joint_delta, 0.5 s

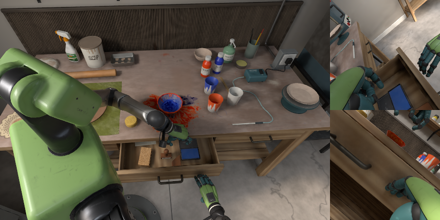R joints 7 38 -32 79 118 -48 -100, 440 -171 15, 17 48 -86, 29 81 51, 96, tips 15 -12 123, 21 106 124, 4 106 125, -13 107 122, -28 104 102. L joints 43 30 -65 123 27 -83 46, 432 12 216, 0 1 -100, -87 50 0, 40, tips 15 -9 116, 15 -85 117, 6 -43 74, -10 -40 66, -21 -39 60. Camera 109 -327 1036, 36 52 -77, 82 -57 1

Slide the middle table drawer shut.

R552448465473453525541500i500500500r500501500 L500501500499500501500501t500499500i500500500m500500500r500500500l500500500
